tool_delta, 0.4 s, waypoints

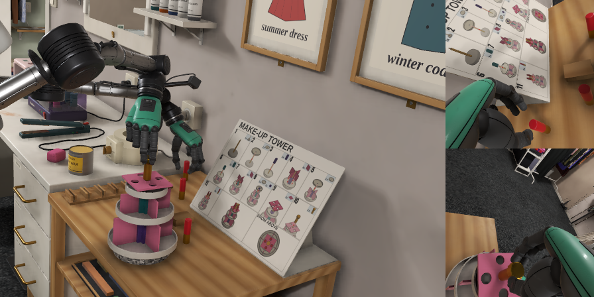R -122 442 1190, 0 100 0, 0 0 -100, 19, tips 14 27 124, 24 61 125, 6 62 125, -10 40 60, -21 40 54. L -48 587 1524, 0 100 0, -91 0 42, 29, tips 15 -25 125, 24 -69 125, 6 -69 125, -10 -40 66, -22 -39 60. Base. Camera 1432, 4 32 95, 99 -11 0

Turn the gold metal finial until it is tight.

R500499501500500600485t503514497i499493498m500490496r500501497l500501498 L500500500500500500501t500500500m500500500r500500500l500500500 B500500500
